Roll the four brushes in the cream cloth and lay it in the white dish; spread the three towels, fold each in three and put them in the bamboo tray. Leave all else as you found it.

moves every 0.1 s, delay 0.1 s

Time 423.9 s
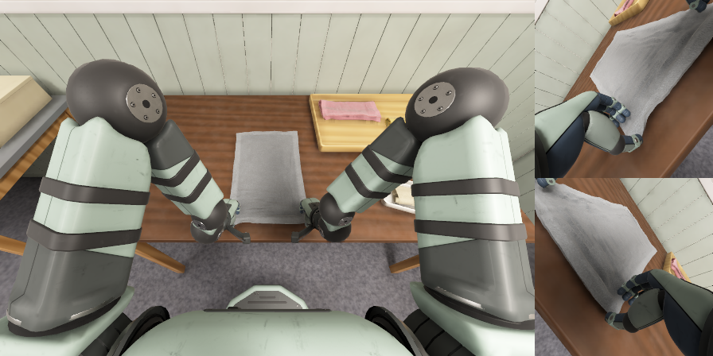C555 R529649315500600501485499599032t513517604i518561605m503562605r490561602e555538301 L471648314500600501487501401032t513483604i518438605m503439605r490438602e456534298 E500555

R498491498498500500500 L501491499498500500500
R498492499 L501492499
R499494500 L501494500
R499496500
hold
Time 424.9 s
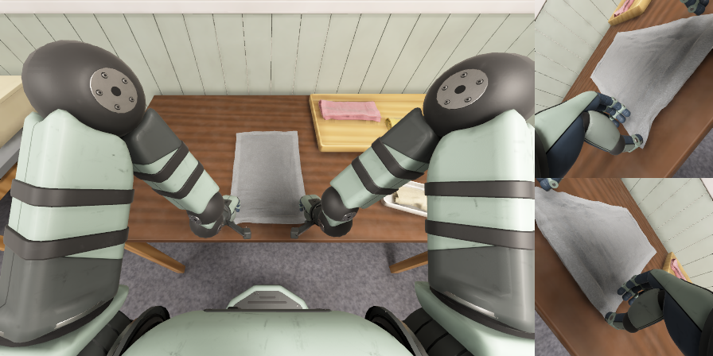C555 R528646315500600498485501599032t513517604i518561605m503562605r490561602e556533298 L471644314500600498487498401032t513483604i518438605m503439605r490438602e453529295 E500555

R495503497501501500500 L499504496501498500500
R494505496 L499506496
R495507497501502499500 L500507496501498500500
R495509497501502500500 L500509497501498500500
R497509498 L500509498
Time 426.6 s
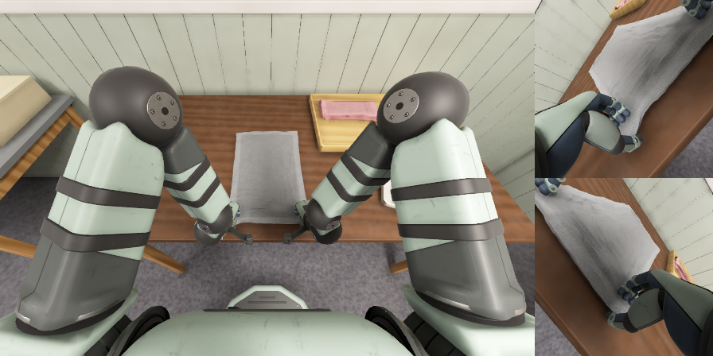C555 R525652314500600500488500599032t513517604i518561605m503562605r490561602e546540302 L471651313500600500491500400032t513483604i518438605m503439605r490438602e461537298 E500555

R500502499 L500501499
R500502498 L500502499
R500502498m500500501
hold
Ri500501501 Lm500499500
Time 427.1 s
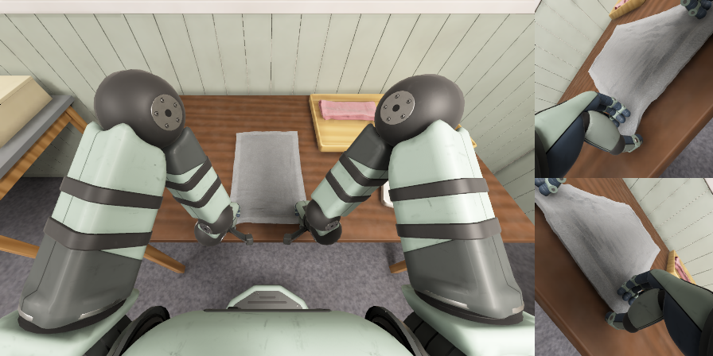C555 R525653314500600501488499599031t513517604i518561605m503561605r490561602e546541303 L471652313500600500491500400032t513483604i518439605m503439605r490438602e461538299 E500555

Rm500501501
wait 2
R500502499t500502500i500497500m500498500r500498500 Lt500499500i500501500m500501500r500502500
R500502500t500505500i500493500m500495500r500495500 L500501500t500495500i500504500m500504500r500506500
R500502501m500495500 L500501501
R500502501t500504500i500493499m500495500r500495500 L500500502t500496500i500504500m500504500r500506500
R500502500t500504500i500492499m500495500r500495500 L500500502t500496500i500504500m500504500r500506500
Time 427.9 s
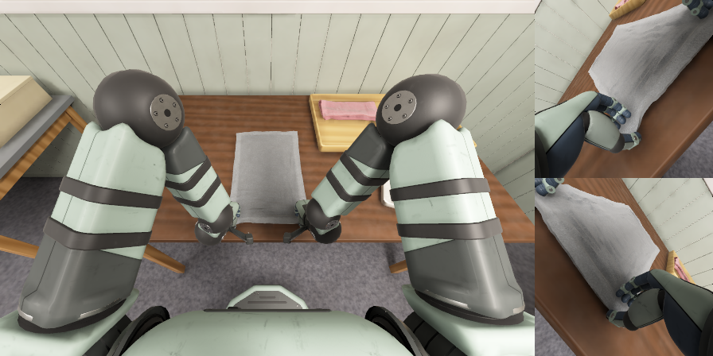C555 R525653315499600501488499599023t513521604i518556606m503557605r490557602e546540303 L471652313500600500491500400025t513479604i518441605m503442605r490444602e461538299 E500555

R500502500t500504500m500495500r500495500 L501500502t500496500i500504500m500504500r500506500
R499502501t500504500i500495500m500495500r500495500 L501501502t500496500i500504500m500504500r500506500
R499502501t500504500i500495500m500495500r500495500 Lt500496500i500504500m500504500r500506500
R500502500t500505500i500495500m500495500r500495500 L500501501t500496500i500504500m500504500r500506500
R500502499t500505500i500495500m500495500r500495500 Lt500496500i500504500m500504501r500506499
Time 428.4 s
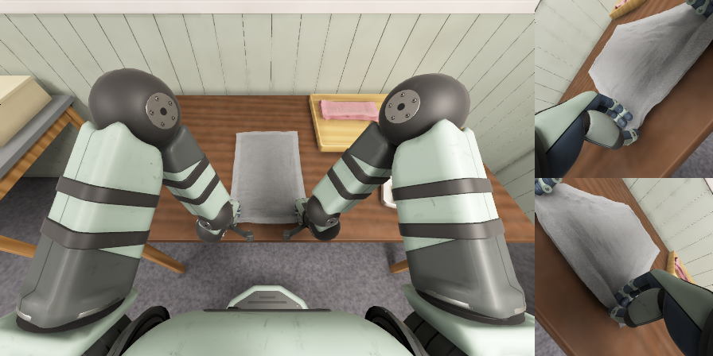C555 R525653316500600501488499599010t513526605i518548605m503549605r490549602e547540303 L471652315500600500491500400013t513474604i518447605m503448605r490453603e459537299 E500555

Rt500505500i500495500m500495500r500495500 Lt500496500i500504500m500504501r500506499
Rt500506499i500494499m500495500r500495500 Lt500495500i500504500m500504500r500506500
R500502498t500507499i500499499m500495500r500495500 L500502498t499495500i500504500m500505500
R500502498t500505499m500495500r500495500 Lt499494500i500505500m500505500
Rt499503499m500494499r500496500 Lt499493500i500506500m500505500
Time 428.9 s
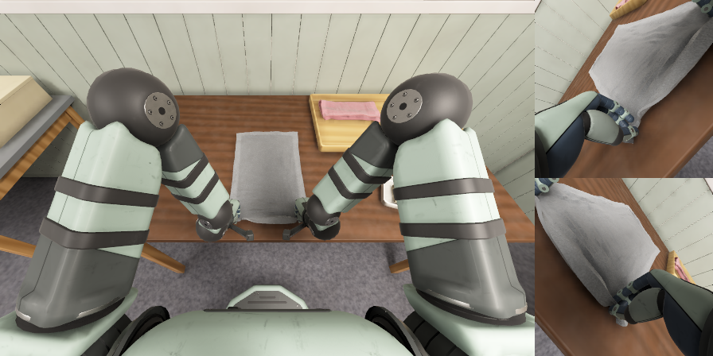C555 R525653317500600501488499599002t513529605i518545606m503543606r490542603e547540303 L471652316500600500492500400005t513471605i518451606m503453606r489461603e459537299 E500555

Rt501515495i499491497m501496498 L500502498t499497499i500507499m500502499
Rt503527488i498483494m501493496 L500502498i499508498m500501499
Rt504536480i498478489m501491493 L500502498i499508498
Ri497479489
Rm500491494 L500501498t500488497m500503499
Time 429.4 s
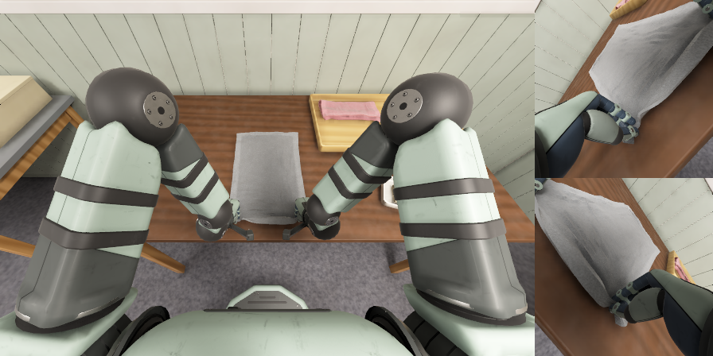C555 R525653317499600501488499599000t514531605i519543606m505542605r490539602e547540303 L471652316500600500492500400003t513471606i518457606m503454606r490462603e459537299 E500555

Lt502475490i499512495m501507497
Lt504464481i498518490m501511494
Lt505462479i497521489m501512494
hold
Lt505463479i497522489
hold
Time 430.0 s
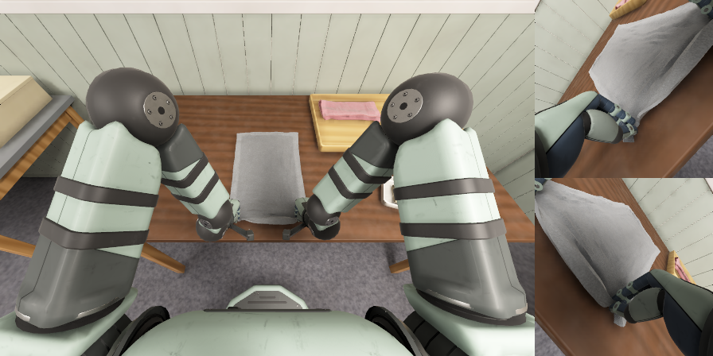C555 R525653317499600501488499599000t514531605i519543606m506542605r490539602e547540303 L472652315500600500491500400000t513468605i518456606m503454605r490462602e459537299 E500555

hold
R501500499499500499500 L499499499
R501498499 L499497500
R501494501498501499500 L500493501499499500500
R501490502498502499500 L500489502
R501486504498501500500 L500486503498499500500
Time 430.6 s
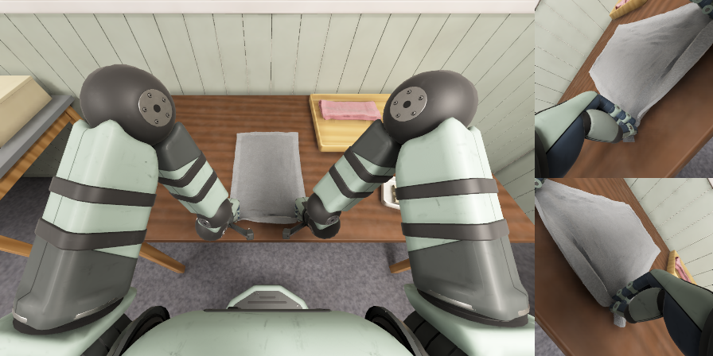C555 R525651317500600499488501599000t514531605i519544606m506542605r490539602e548538302 L471650315500600499492499400000t513468605i518456606m503454605r490462602e458535298 E500555

R500485505498500500500 L500485505497500500500
R500484507497500500500 L500485507497500500500m501512494
R500485508497500500500 L500485508498500500500
R500486509497500500500 L500486509498500500500
R500487509497500500500 L500486510497500500500t505463479
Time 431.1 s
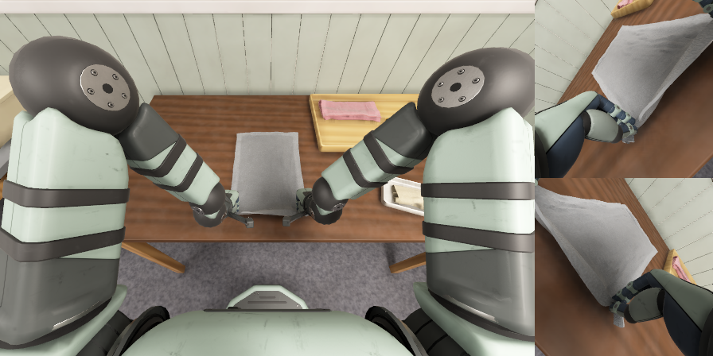C555 R525644320500600494489506599000t514531605i519543606m506542605r490539602e554531297 L472643319500600495493495400000t513468605i518456606m501456605r490462602e452528294 E500555

R500487510497500500500 L499487510497500500500
R500487511497500500500 L499488511497500500500i497523488
R500488511497500500500 L499489512497500500500
R500489513497500500500 L500489513497500500500
R500490514497500500500 L500490514497500500500
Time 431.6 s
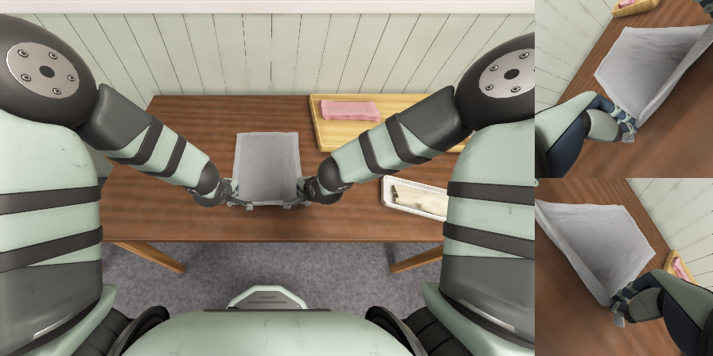C555 R525638326500599488490512599000t514531605i519543606m506542605r490539602e559526293 L471637324500599489493489401000t513467605i518456606m501456605r490462602e445523290 E500555

R500491514497500499500 L499491514497500500500
R500493514497500500500 L499493514497500500500
R499494514497500500500 L499494514496500500500
R500495514496500500500 L500495515496500500500
R500496515496500500500 L499496516496500500500
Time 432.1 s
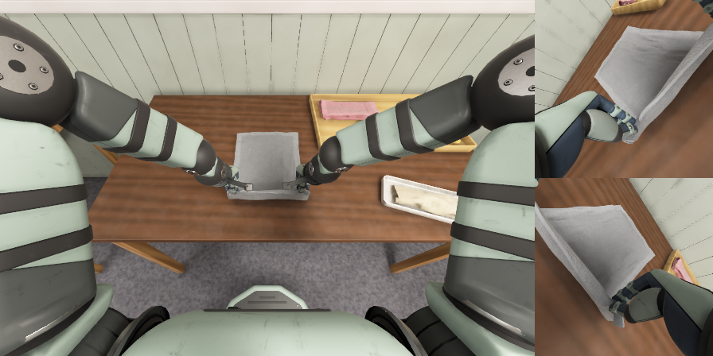C555 R525634334501598483490517598000t514531605i519543606m506542605r490539602e561525292 L471632332501599483493483402000t513467605i518456606m501456605r490462602e442522289 E500555

R500496516496500500500 L499496516496500500500
R500496516497500500500 L499496516497500500500
R500497516497500500500 L500497516497500500500
R500498516496500500500 L500498516497500500500
R500500515496500500500 L500500515496500500500
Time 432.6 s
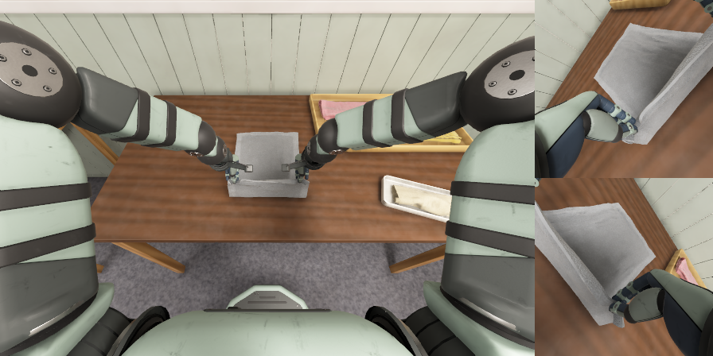C555 R524632342501597476490524597000t514531605i519543606m506542605r490539602e560527294 L471631341501597476493477403000t513467605i518456606m501456605r490462602e442524291 E500555

R500501515497500500500 L499501515496500500500
R500502515497500500500 L499502516497500500500
R500503516497500500500 L499503516497500500500
R500504515497500500500 L500505515497500501500
R500505515497500500500 L500506515497500501500
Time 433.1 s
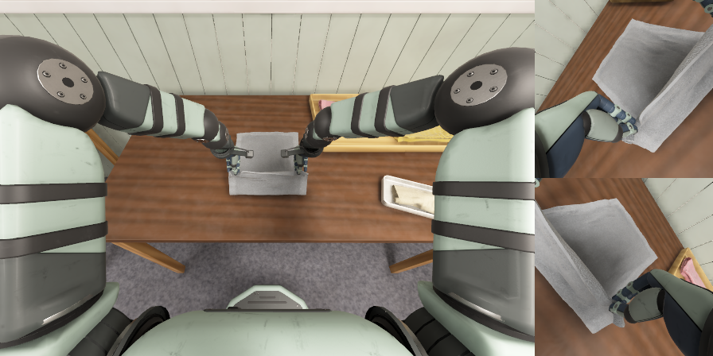C555 R524633350501595469490531595000t514531605i519543606m506542605r490539602e557532297 L471631349501595470493470405000t513467605i518456606m501456605r490462602e443529295 E500555

R500506515497500499500 L500506515497500500500
R500507514497500500500 L499506514497500500500
R500507513497500500500 L499508513497500500500
R500508512497500500500 L500508512497501500500
R500509512497500500500 L500509511497500500500
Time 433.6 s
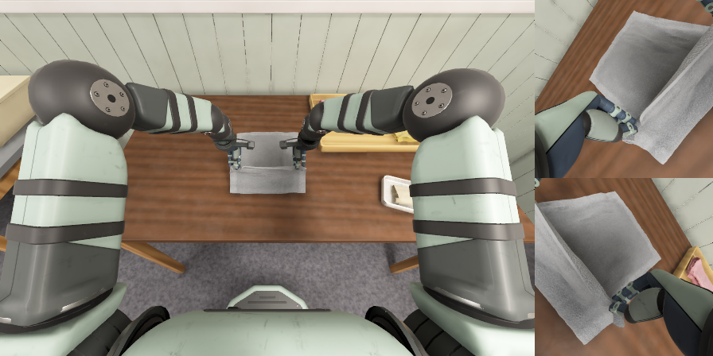C555 R524636358501593463490536593000t514531605i519543606m506542605r490539602e554539302 L471635357501593464493464407000t513467605i518456606m501456605r490462602e446536300 E500555

R500510512497500500500 L499510511497500500500
R500511511497499500500 L499511511497500500500
R500511511497500500500 L500512511497500500500
R500511511 L500511511
R501510511 L499511511
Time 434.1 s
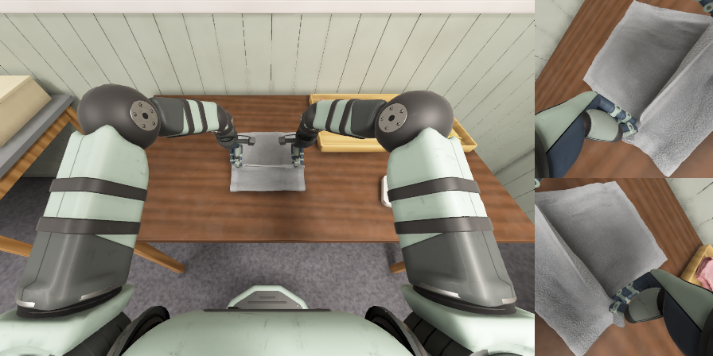C555 R524642365501591458490542590000t514531605i519543606m506541605r490539602e549549306 L471641363501591458493458409000t513467605i518456606m501456605r490462602e448546304 E500555

R501510510 L499510510
R500510510 L500510510
R500510509502500500500 L500509509502500500500
R500508507503500500500 L500508507503500500500
R500505504 L500506504
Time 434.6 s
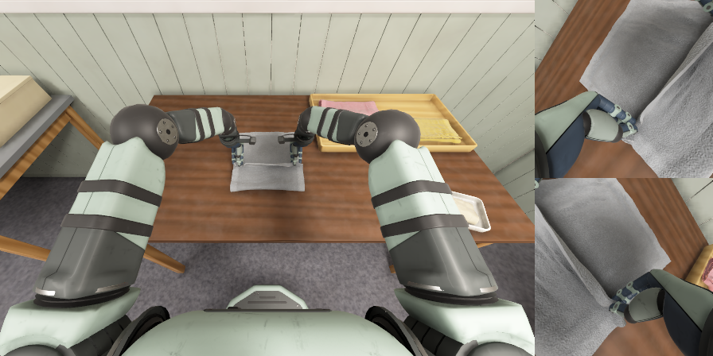C555 R524648371501591458490542590000t514531605i519543606m506541605r490539602e546558308 L471646370501591459493459409000t513467605i518456606m501456605r490462602e450555307 E500555

R501503502 L500503502502500500500
R501501500501500500500 L499501500
hold
hold
hold
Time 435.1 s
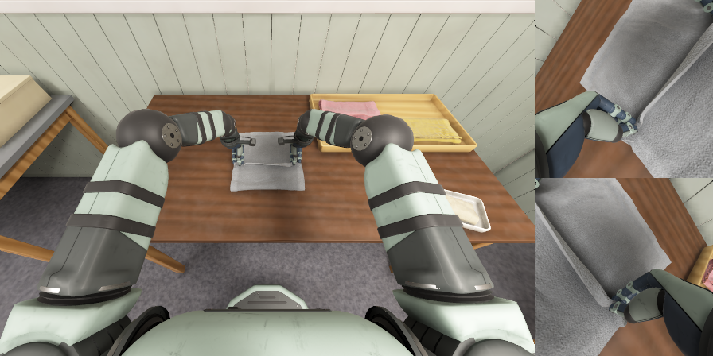C555 R524650373501592460490540591000t514531605i519543606m506542605r490539602e545560308 L471648371501592461493461408000t513467605i518456606m501456605r490462602e451557307 E500555

R501499500501500500500t503531483i497482491m498492495r500502500 L499499500501500500500t504467482i497520490m503509495r500498500
R501499501502500500500t500515493i498496497m498502499r499510501 L499499501502500500500t501485492i499506496m502500498r499490501
R501499501504500500500t499495499i499511499m497514500r499518501 L499499501503500500500t500507499i499488500m501489500r499482501
R501498502505500500500t498487500i499518500m498517500r500518501 L499499502504500500500t499515500i499485500m501487500r500483500
R500498503506500500500t498484501i500516500m498518501r501510499 L500498503506500500500t499517500i499484499m502485500
R500499503506500500500t499489501i500509500m499509501r501507499 L501498503507500500500t499511500i500491499m501492500r501493499
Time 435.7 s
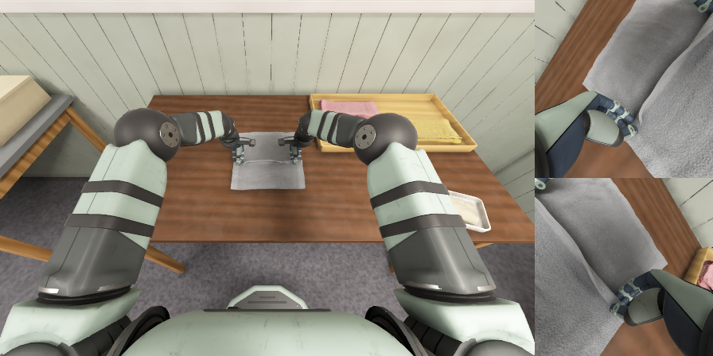C555 R524650374501594466490534593019t513524604i518557606m504556605r489556604e547558308 L470648373501594466493466406018t513475604i518444606m502445605r489444603e450556307 E500555

R500499503507500500500t500496500i500501499m500503500 L500499504507500500500t500504500i500497499
R500499504507500500500i500499500m500499500 L500499505507500500500
R499499505507500500500 L500499505508500500500
R500499506507500500500 L500499506508500500500m500501500
R500499507508500500500 L500499507507500500500
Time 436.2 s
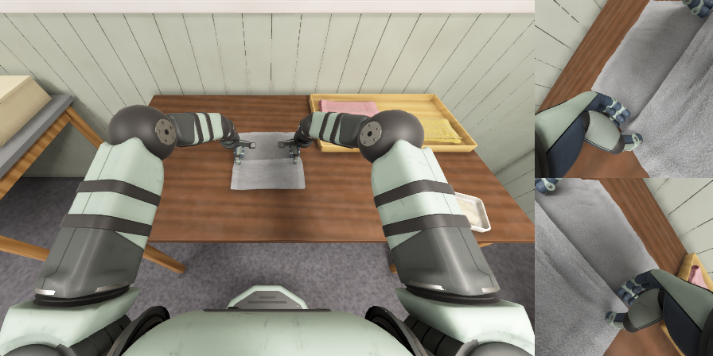C555 R524650377501597476490524597031t512518604i518561605m503561605r490561603e548557308 L470648376501597477493477403031t513483604i518439605m503439605r490439602e449554307 E500555

R500499508508500500500 L500499508507500500500
R500498510506500500500 L500498509506500500500
R500498511505500500500 L500498510505500501500
R500496511505500500500 L500496511505500501500
R500494510505500500500 L500494511505500500500
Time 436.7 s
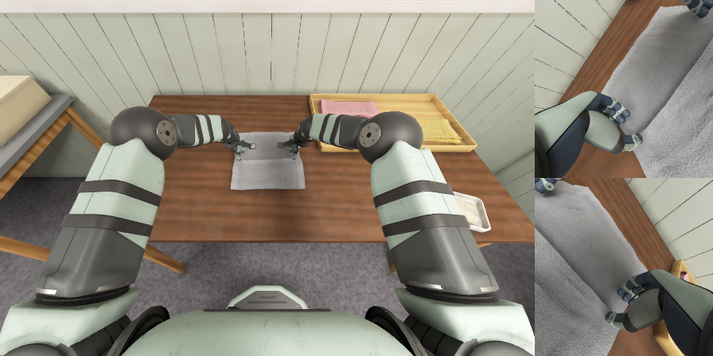C555 R524649384501599489490511599030t512518604i518561605m503561605r490561603e547559308 L470648382500599489493489401030t513483605i518439605m503440605r490439602e450556307 E500555

R500490510505500500500 L500490510505500500500
R500487508505500500500 L499487508505500500500
R500483506505500500500 L499483506505500500500
R500483503505500501500 L500483504505500500500
R500488501 L501488501
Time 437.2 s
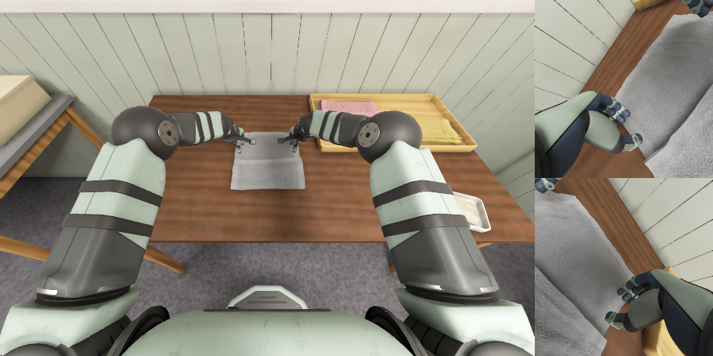C555 R524644389501600497490503599030t512518604i518561605m503561605r490561603e547557308 L470643387500600497493497400030t513483605i518439605m503440605r490439602e450555307 E500555

R501495500501500500500 L500495499
R500499499
hold
hold
hold
